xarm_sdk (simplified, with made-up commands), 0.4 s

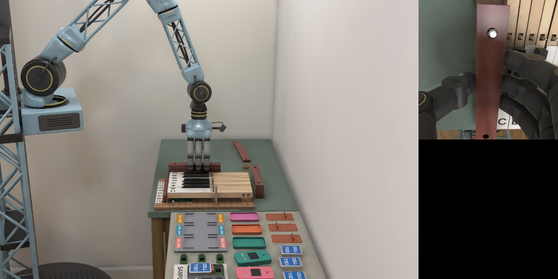R 586 -172 81, -3 -5 -100, -30 -95 6, 23, tips 0 -24 175, 30 23 178, 0 23 178, -30 23 178. Camera 5 -2009 833, 30 90 -32, 95 -32 0
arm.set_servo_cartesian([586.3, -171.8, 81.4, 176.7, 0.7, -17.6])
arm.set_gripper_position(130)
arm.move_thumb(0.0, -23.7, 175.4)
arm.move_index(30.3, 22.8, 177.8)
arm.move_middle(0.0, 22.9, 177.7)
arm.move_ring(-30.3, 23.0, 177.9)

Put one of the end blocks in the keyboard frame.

arm.set_servo_cartesian([586.0, -171.4, 82.2, 176.8, 0.7, -17.5])
arm.set_gripper_position(61)
arm.move_thumb(0.0, -23.9, 175.5)
